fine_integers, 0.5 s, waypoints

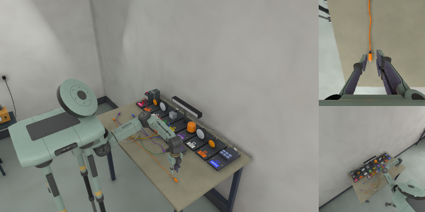R 547 -406 78, 0 1 -100, 100 0 0, 24. Base. Camera -169 -1246 1301, 49 68 -55, 81 -59 -1
54675,-40645,7849,-22172,-22156,-112,2434,0,0,0

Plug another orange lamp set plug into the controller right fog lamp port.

54097,-41395,6131,-22036,-22383,-27,2434,0,-2,-2
